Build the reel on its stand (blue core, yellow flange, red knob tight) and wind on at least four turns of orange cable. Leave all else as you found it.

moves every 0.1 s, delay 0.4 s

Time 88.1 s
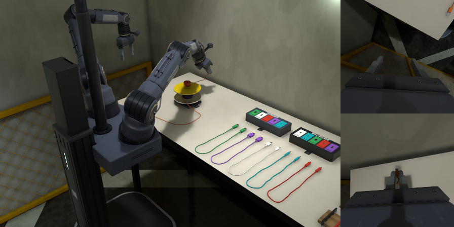C530 R547718733542583536555508417010e500648639 L424698761500600500448500415080e373617705

R496501434497535505500
R486501436499536504500
R477502439500536504500
R467503442501537504500
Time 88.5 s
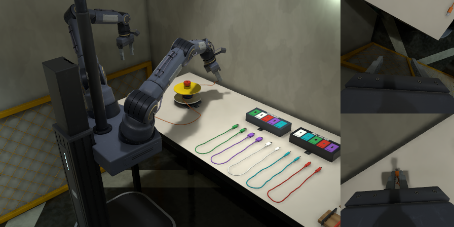C530 R557719708540591509516503401010e505642633 L424698761500600500448500415080e373617705

R460503448501538503500
R452504455502539503500
R447504463502539503500e486480489
R442505472503541502500e485483493
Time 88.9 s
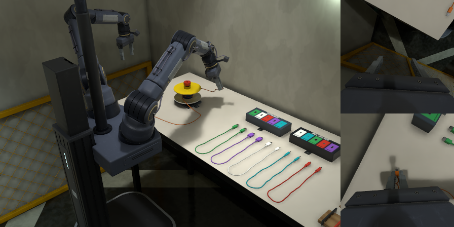C530 R554720681533594488465500406010e505630624 L424698761500600500448500415080e373617705

R437506481503542502500
R436507492503542502500
R438510502503541501500e470494513
R441512514504540500500e457498524
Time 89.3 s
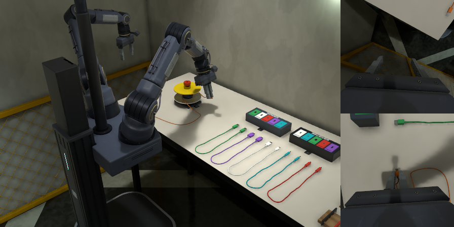C530 R536721662519595477422500438010e500619618 L424698761500600500448500415080e373617705

R445513523504536500500e447503531
R454512530504527500500e446511533
R467511533504515499500e453516529
R479509528503506499500e469516522
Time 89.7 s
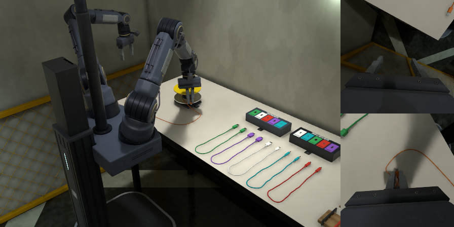C530 R510725658501597475400500494010e490614619 L424698761500600500448500415080e373617705

R488507520e483513515
R494504510e494508508
R497502503501499501500e499504503
R498500499
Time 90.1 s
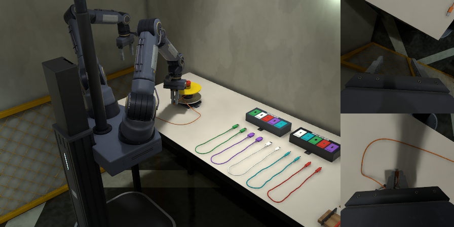C530 R491730670494598481406500533010e468618630 L424698761500600500448500415080e373617705

hold
hold
hold
L500499498
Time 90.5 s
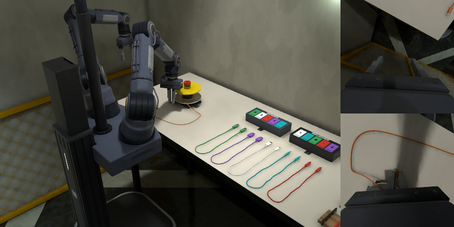C530 R488732676494598484406500535010e463621634 L424698761500600500448500415080e373617705

L501499497
hold
hold
hold
R499500498500499500516
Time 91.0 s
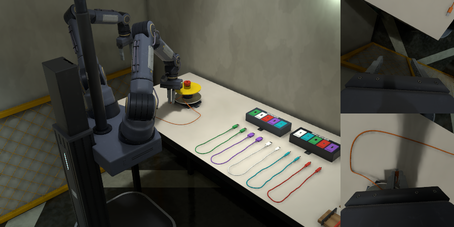C530 R488732675494599484406500535010e463621634 L424698760500600500448500415080e373617705

hold
hold
hold
R501499499
hold
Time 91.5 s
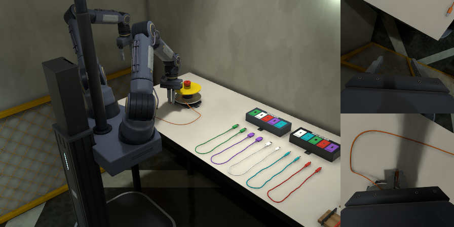C530 R488732675494599484407500536011e463621634 L425698760500600500448500415080e373617704

R500493498e496498499
R498481496e486494496
R495468494e475490491
R492458493e468488487
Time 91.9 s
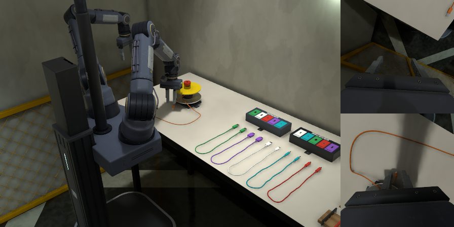C530 R488732675494599484406500535026e463621634 L425698760500600500448500415080e373617704

R489454490500500500540e463488485
R485454487499500500540e460490483
R483457485499500500540e465490481
R483463484500500500540e474489479
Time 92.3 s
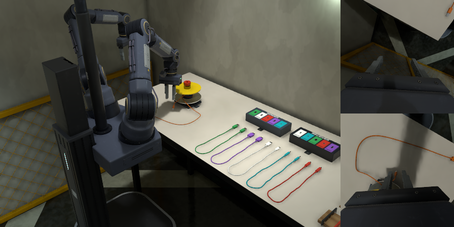C530 R486723674494599484406500535026e458618632 L425698760500600500448500415080e373617705

R486471486500500500540e479492483
R489479490500500500529e484497489
R493487493
hold
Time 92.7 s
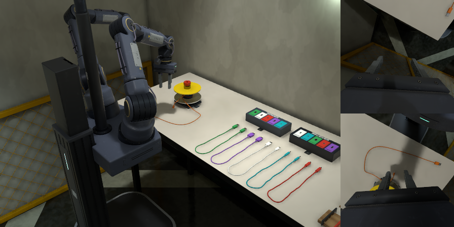C530 R480704669494598484406500535044e443613623 L424698760500600500448500415080e373617705

hold
R500500499
hold
hold
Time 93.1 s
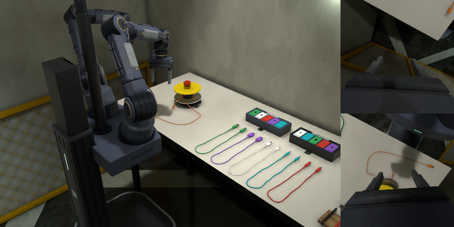C530 R476697665494599484406500535080e436610617 L425698760500600500448500415080e373617705

hold
hold
hold
hold
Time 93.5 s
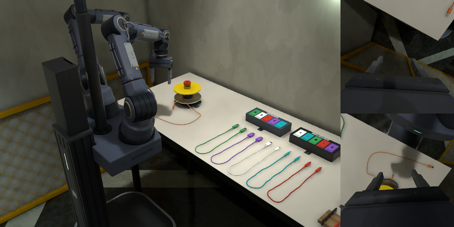C530 R477697666494598484406500535080e436610617 L425698760500600500448500415080e373617705

hold
hold
hold
hold
